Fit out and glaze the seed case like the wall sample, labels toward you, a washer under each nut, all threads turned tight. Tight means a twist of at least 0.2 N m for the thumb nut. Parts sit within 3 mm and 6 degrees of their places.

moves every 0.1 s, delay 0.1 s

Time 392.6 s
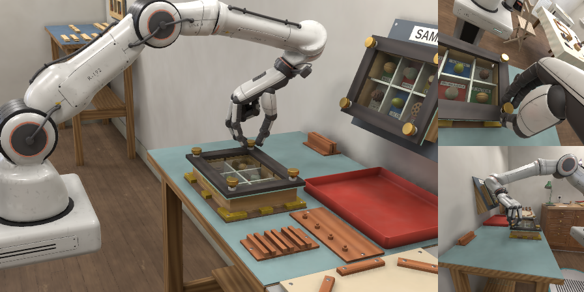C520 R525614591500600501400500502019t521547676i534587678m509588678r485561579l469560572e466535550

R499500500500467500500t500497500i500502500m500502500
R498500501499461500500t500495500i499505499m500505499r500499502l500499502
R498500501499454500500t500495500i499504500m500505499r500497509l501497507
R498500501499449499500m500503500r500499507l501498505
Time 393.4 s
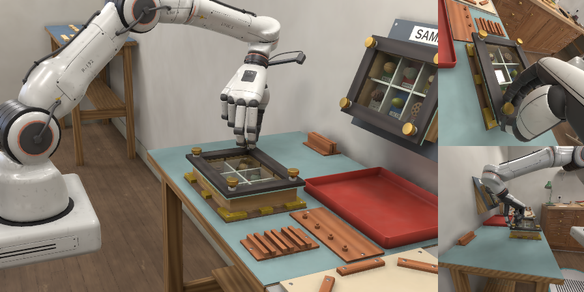C520 R524614592500600501472501404031t521541676i534593678m509593678r486558588l469557581e454528560

R498498499499448499500r500500503l501500502
R498498499500449499500r500500503
R497499499500450499500r500500503l501499502
R497499499501451499500r500499502
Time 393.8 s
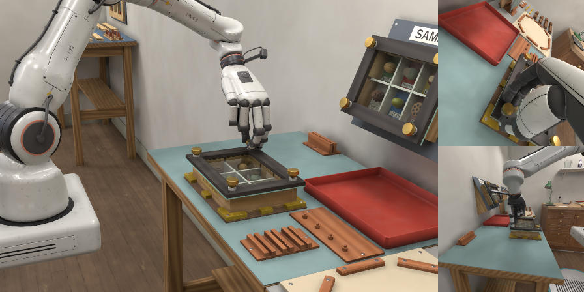C520 R524614592499600500549501413032t521540677i534593678m509593678r486558591l469557583e437513553

R497498499501453499500r500499502
R498498498501454499500
R498499498501456499500
R498499497501460499500
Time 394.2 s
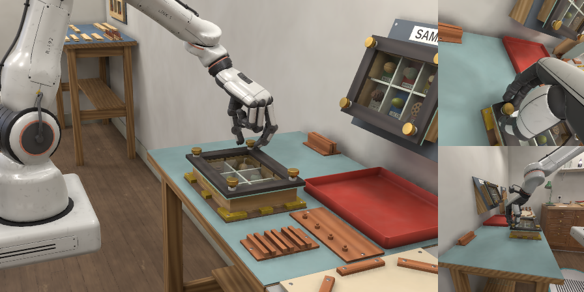C520 R523614592499600499594501467032t521540677i534593678m509593678r486557594l470556584e424504538

R498499497502468499500
R499498498502484499500
hold
hold
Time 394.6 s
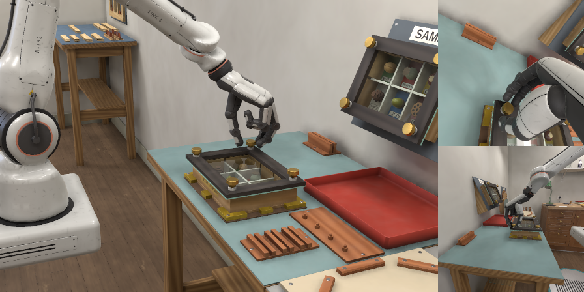C520 R523614592500600500600500505032t521540677i534593678m509593678r486557594l470556584e418501530

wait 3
R499499499
hold
hold
R499500499500501500500t500503500i500497500m500498500
R499500499500502500500t500506500i500494500m500495500
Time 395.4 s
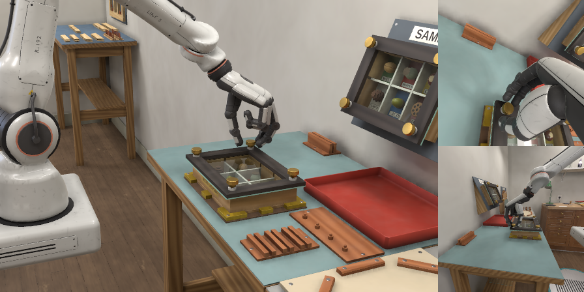C520 R523614592501600501600499504032t521540677i534593678m509593678r486557594l470556584e418501530

R499500500500502500500t500506500i500494500
R500499500500503500500t500506500i500494500m500495500
R500499499500505500500t500501499i500498499m501500500
R499499499500510500500t501505498i499496498m500498499r500500499l500500499
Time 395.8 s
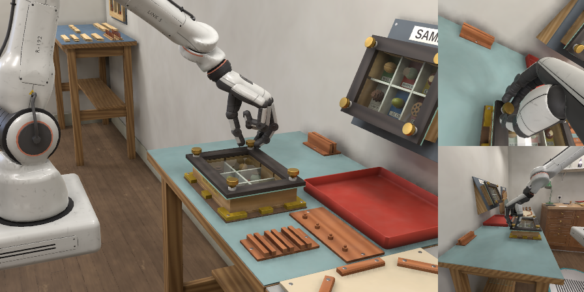C520 R523614592500600500600500500021t521546677i534588679m509589678r486557594l470556584e418501531

R499500500500525500500t501512496i499493497m500495497r500500496l501500496
R499500500500539500500t502519494i498490497m499491496
R500500501500547500500t502519494i498489497m499490496r500500496l501501496
R500499500499548501500i498489497r500500496l501501496
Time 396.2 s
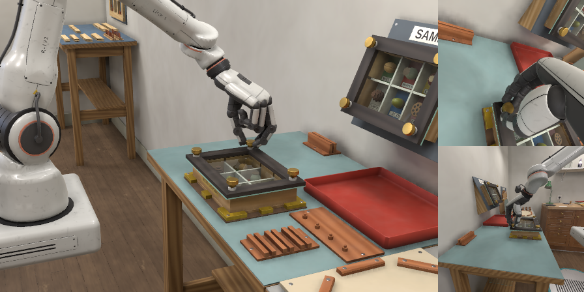C520 R523614592501600501593500465017t521550676i534587678m509588677r486557590l470556581e422503536

R500499500499549501500r500501496
R500500500499551501500t502519494m500492497r500501496l500501497
R501500499499551501500r500501496l500501497
R501500499500551501500
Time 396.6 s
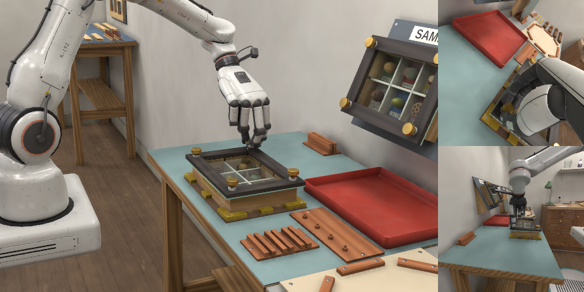C520 R523614592501600501543500410016t521550676i534586678m508587677r486558586l470557577e436512552

R501500499500552501500r500501496l500501497
R501500498500551502500
R500500498501551502500
R500500498501551501500i498489496r499502498l500501498
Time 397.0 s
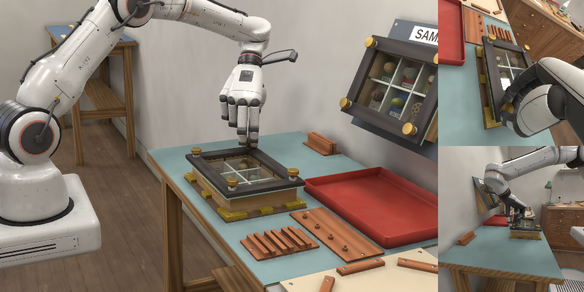C520 R524614592501600500467500406016t521550676i534586678m508587677r486558581l469558574e452528560

R500500497501551501500
R500499497502548501500
R500499497502545501500
R500499497502543500500
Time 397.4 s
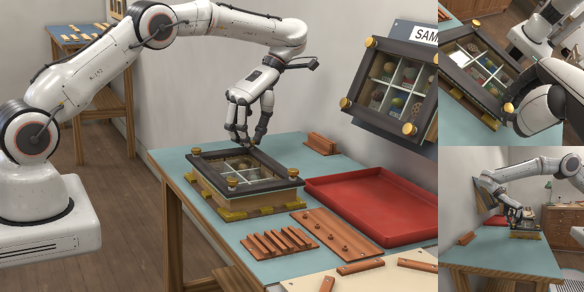C520 R524614592501600499411500454016t521549676i534585678m508587677r486560580l469559572e464537557

R500499497502538500500
R500499498502524500500
R500499499502509500500
hold
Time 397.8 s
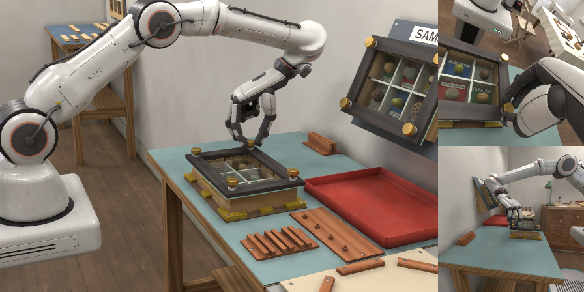C520 R524614591500600499400500507015t520550676i534585678m508587677r486560579l469559572e466535550

R500499499501500500500
hold
hold
R499498499500499500500t503515495i498491497m500494497r500501500
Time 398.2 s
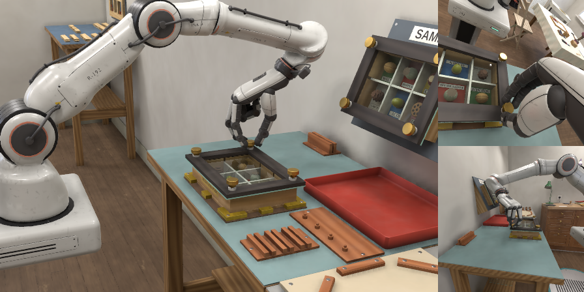C520 R524614591500600500400500508015t520550676i534586678m508587677r486560579l469559572e466534549

R499498499500497500500t501506498i499497499m500498499
R499498499500495500500t500499500i500501500m500501500r500499500
R499498499500491500500i500501500m500501500r500499500
R499499500500479500500t500499500i500502500m500502500
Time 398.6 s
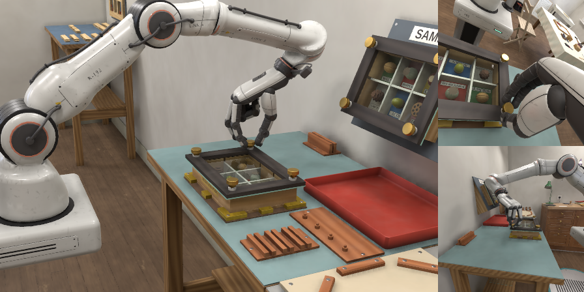C520 R524614591500600500400500502019t521548676i534587678m508588677r486560580l469559572e466535550

R499500500500467500500t500498500i500502500m500502500
R499500501500460499500t500494500i500505500m500505500r500500501l500499501
R498500501499454499500t500493500m500505500r500499506l501498505
R497500501499450500500r500499505l502496506
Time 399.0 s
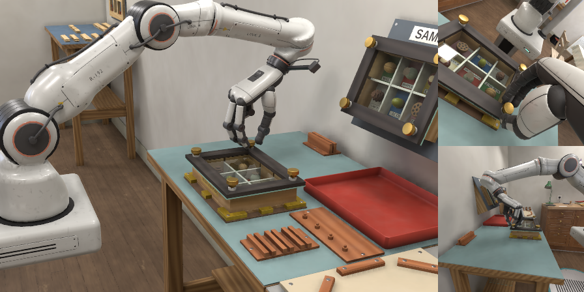C520 R525614592501600502412502452026t520544676i534591678m508592677r486559580l468559572e465537556

R497499501498449500500m500500501r500498510l501498507
R498499499498448499500i499500500
R498499499499448499500r500499506l500500503
R498498499499449499500t501500501r500500503l501500502
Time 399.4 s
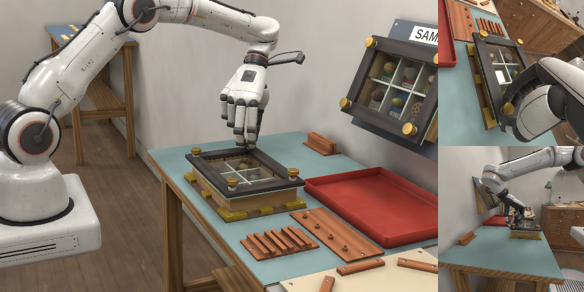C520 R524615592500600501472501404032t520540676i534593678m508594678r486557591l469556580e454528560

R497498500499448499500r500500503l501500502
R497498499500448499500l500500503
R498499499500450499500
R498499499500451499500l500500502
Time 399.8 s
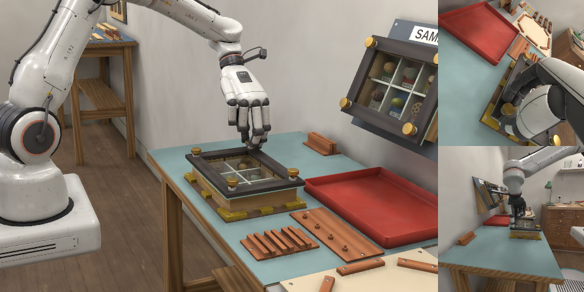C520 R524614592499600500548501413032t521540677i533593678m508593678r486557594l469556583e437513553

R497499499501452499500
R497498497501453499500
R498498497501456499500
R498498497501460500500
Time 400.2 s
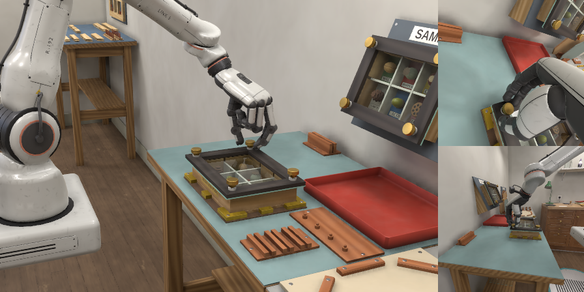C520 R523614592500600499594500467032t521540677i533593678m508593678r486557594l469556584e424503538

R499498498502468500500
R499498498502484499500
hold
hold
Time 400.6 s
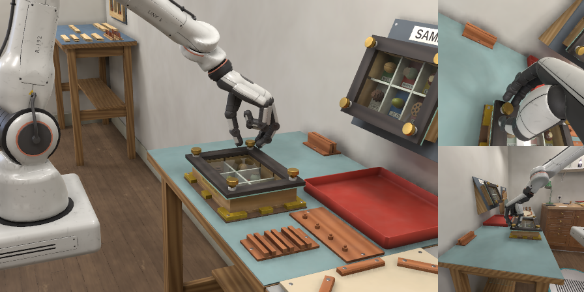C520 R523614592500600500600500505032t521540677i533593678m508593678r486557594l469556584e418501530

hold
R500500499501502500500t500506500i500496500m500494500
hold
R500500500500502500500t500506500i500496500m500494500
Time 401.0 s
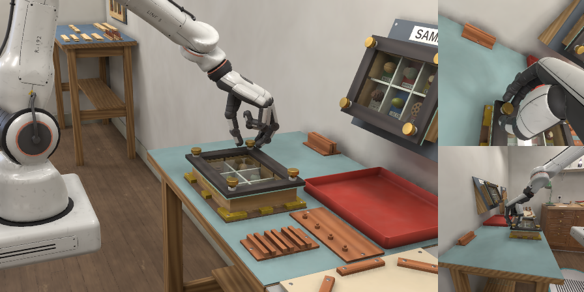C520 R523614592500600501600500503026t521543677i533591678m508590678r486557594l469556584e418501530

R499500500500503500500t500504499i500495500m500496499
R499500500500505500500t500502499i500499500m500498499
R499499499500511500500t501508498i500497499m500496498r500500497l501500498
R499500500500525500500t501514496i499495498m500493497r500500496l501501496
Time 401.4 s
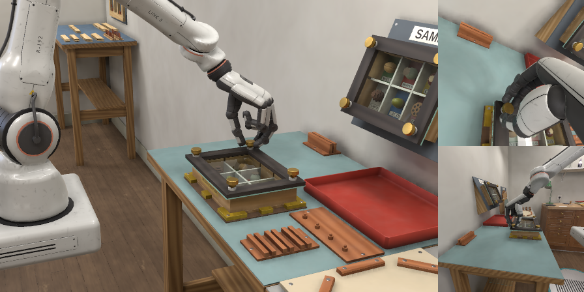C520 R523614592500600501600500496019t521547676i534587678m508587678r486557594l469556584e418501531

R500500501499539500500t502520494i498491497m500489496r500500496
R500499501499547500500i498491497m500489496r500500496l501501496
R501499501499549500500t502520494i498490497m500489496r500500496l501501497
R501499500499549500500r500500496l501501497
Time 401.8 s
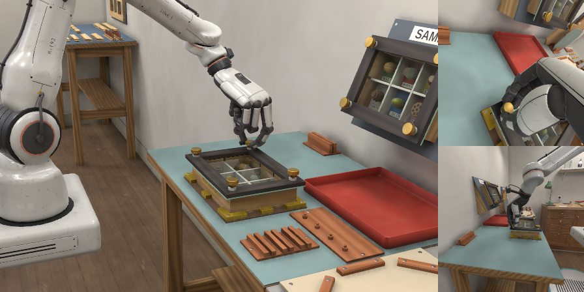C520 R523614592501600501580500440016t521549676i533587678m509586678r486557589l470557579e425504540

R501499500500551501500t502520493r500501496l500501497
R501500500500552501500t502518494i499491497r500501496l500500497
R502500499500551501500t502517494i499492497m499490496r499501496l500501497
R501499499500552501500t502516495m499491496r499501496l500501497
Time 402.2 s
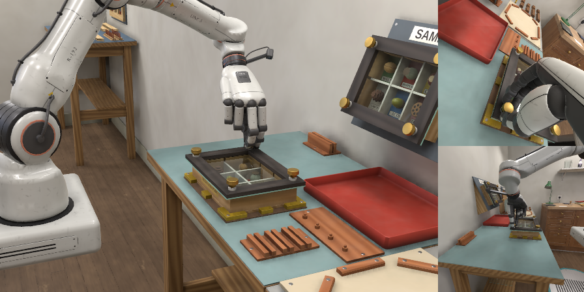C520 R523615592501600501516501401016t521549676i534587678m509586678r486558584l470558576e440515555

R501499498500552501500l500501497
R501499498501552501500r500502498l500501498
R501499498501551501500t502518494
R501499497501549501500
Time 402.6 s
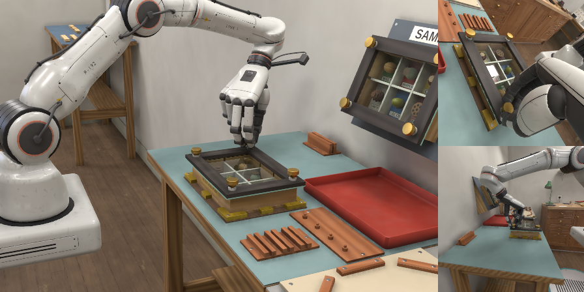C520 R524615592502600500440501420016t521549676i534587677m508585677r486559580l469560572e456531560

R501499497502548501500t502519493i498491497m500491496r499502499
R501499496502546501500
R500498496501542501500t502520493i498490497
R500498497501538500500
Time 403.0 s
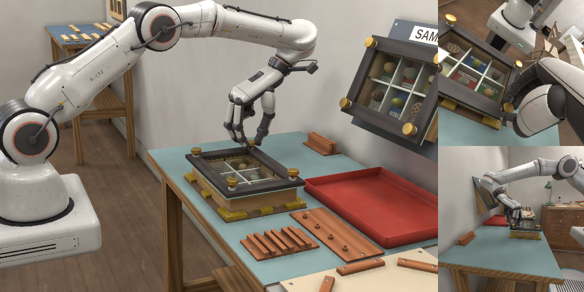C520 R524615592500600499402500479015t521549676i534586677m508585677r485561580l469560572e466537555

R500498497502525500500
hold
hold
hold
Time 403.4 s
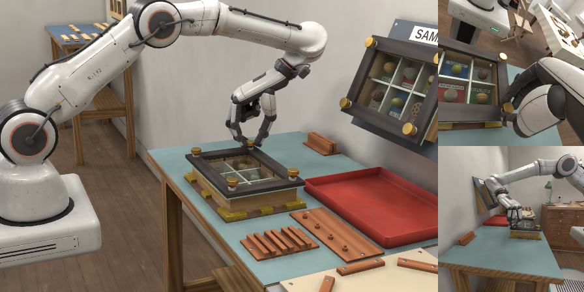C520 R524615592500600500400500508015t521549676i534586677m508585677r485561579l469560572e467535549

Rt502511497i499495499m500495498
R500498498501498500500t500501500i500499500m500499500
R500498498501494500500t500499500i500501500m500501500
R500498499500489499500t500499500i500501500m500501500
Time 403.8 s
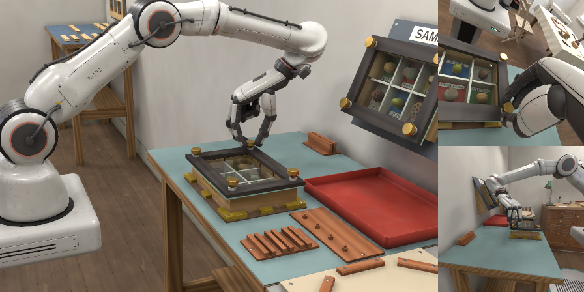C520 R524614591500600500400500506017t521548676i534587678m508586678r485561579l469560572e466535549

R499499499500478499500t500498499i500502499m500502499
R499500500500468500500i500502499m500502499
R499500501500461500500t500494500i500505500m500505500r500499502l500499502
R498500501499454500500t500494501i500504501m501506500r500497509l501497507
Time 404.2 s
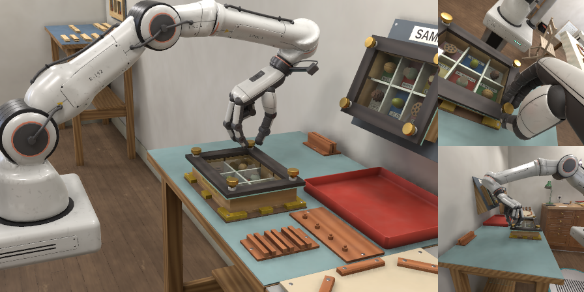C520 R524614592500600502405501468022t521546675i534590677m508589677r485561580l469560572e466537554

R497500501499449500500t501495501i500502501m501503500r500499507l501498505
R498499500499449499500m501501500r500499504l501498507
R498499499499448499500r501498505l500500504
R497498499499448499500l500500502
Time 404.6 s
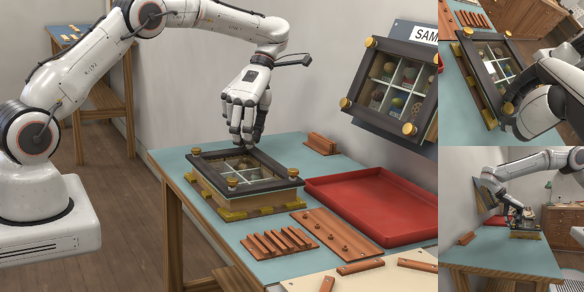C520 R524615592500600502453502412031t521540676i534593678m509593677r486559587l469557580e457532560

R498498500499448499500r500498504l500500502
R498498500499448499500r500500503l501500502
R498499499499449499500
R497499499500449499500r500501502l501499502
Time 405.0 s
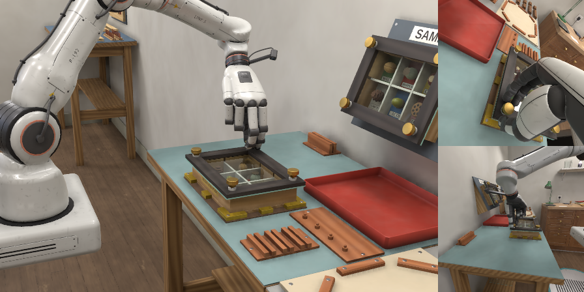C520 R524615592499600500531501405032t521540676i534593678m509593678r486556592l469557583e441517556

R497498499501451499500
R498498498501452499500
R498498498501454499500
R498498498501456499500
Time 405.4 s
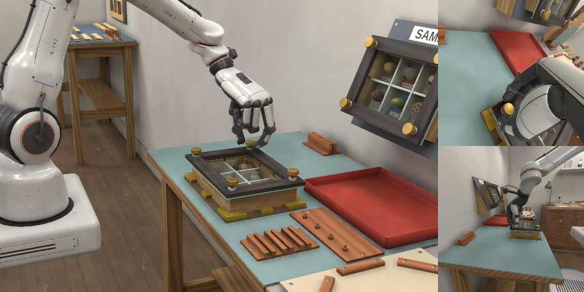C520 R523615592499600500587500451032t521540676i534593678m509593678r486557594l470556584e427505542

R498498497501459500500
R498499497501468500500
R499498498502484499500
hold
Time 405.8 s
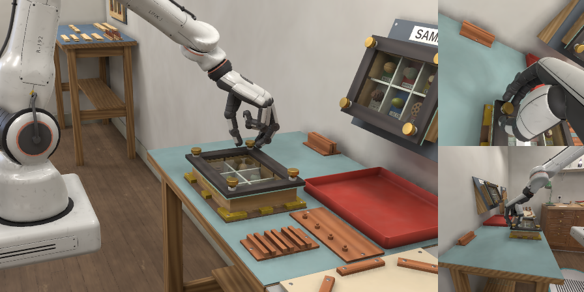C520 R523614592499600499600501503032t521540676i534593678m509593678r486557594l470556584e419501531

R500499499
hold
hold
Rt500502500i500498500m500498500
R500500499500502500500t500504500i500495500m500496500
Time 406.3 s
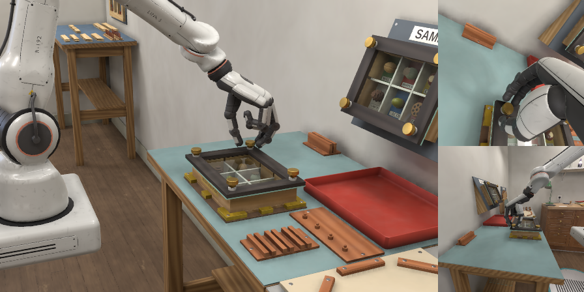C520 R523614592500600501600500504032t521540676i534593678m509593678r486557594l470556584e418501530

Rt500504500i500495500m500496500
R499500500500503500500t500504500i500495500m500496500
R499499500500505500500t500504500i500496500m500496500
R499499499500510500500i500499500m500496500
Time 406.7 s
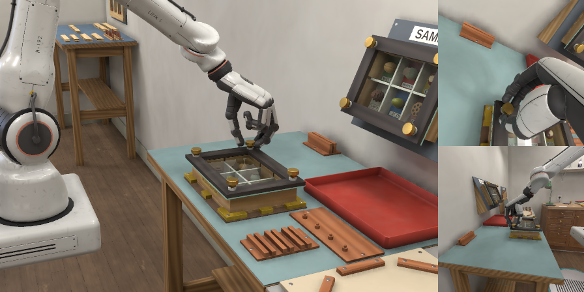C520 R523615592500600501600500500023t522544676i534588678m509589678r486557594l470556584e418501531

R499500499500525500500t500501499i499498499m500499499
R500500501500540500500t501508497i498494498m500496498r500500497l500500498
R500500501499547500500t501516495i498489497m499493497r500500496l501500496
R500500501499549500500t502519494i498489496m499491496r500500496
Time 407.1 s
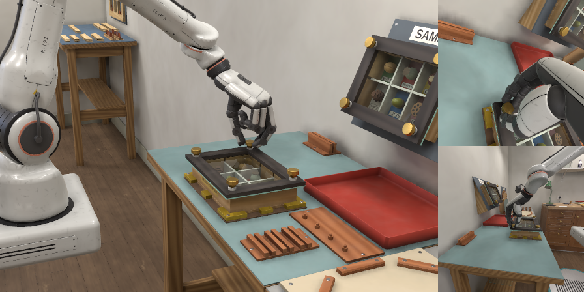C520 R523615592500600502594500465019t522547676i534587678m509588677r486557593l470556584e422503536

R500500500499550500500r500500496l501501496
R500500500499551501500t502519494i498489496m500491496r500500496l501501496
R500500499499552502500i498489497r500500496
R500499499500551501500r499501496l500501497
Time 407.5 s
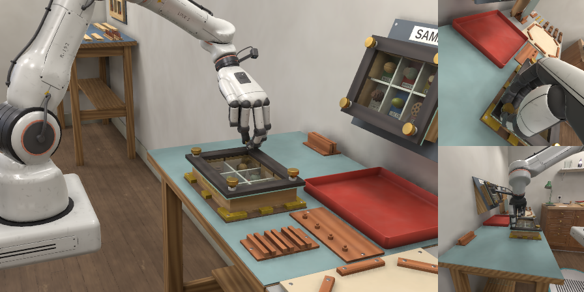C520 R523615592501600501543500410016t521549675i534585678m508586677r486557588l470557579e436512552

R500500499500552501500r499501496l500501497
R500500499500551502500
R500500498501551502500r500501497l500501497
R500500498501552501500
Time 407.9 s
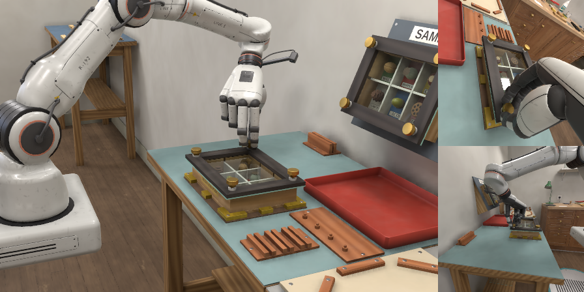C520 R524615592501600500467500406016t522549675i534585678m509586677r486557583l470558575e452528560

R500500498501549501500
R500499498501547501500t502518494r500502498l500501499
R500499498502545500500
R500499498502540500500
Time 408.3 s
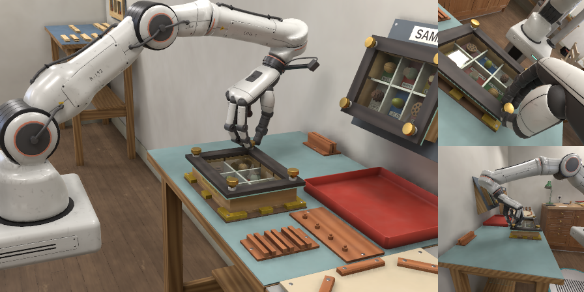C520 R524615592500600499410500457016t521549675i534585678m509586677r486558581l469559573e465538557

R500499498502538500500r499502499
R500499498502525500500
hold
hold
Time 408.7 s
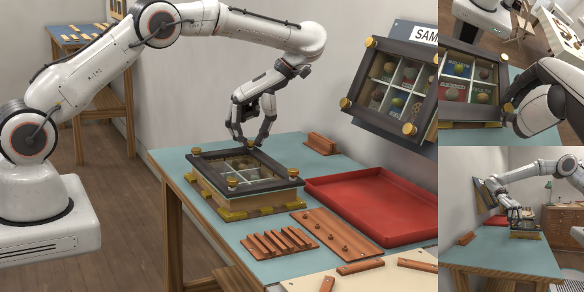C520 R524615591500600500400500508015t521549675i534585678m509586677r486561579l469560572e466535549

hold
R500498500500498500500t501510497i499494498m500495498
R500498500500497500500t500501500i500499500m500499500
R500498500500495499500t500499500i500501500m500501500
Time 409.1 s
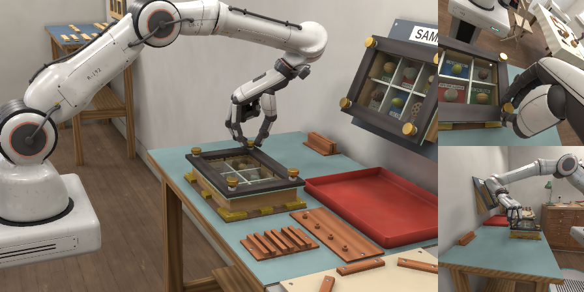C520 R524615591500600500400500508016t522549675i534585678m509587677r486561579l469560572e467535549

R499498499500490499500t500498500i500501500m500501500
R499499500500477500500t499498499i499501499m500502499
R499500500500465500500t500498500i499502500m500502500
R499500501500458500500t500496500i500504500m500504500
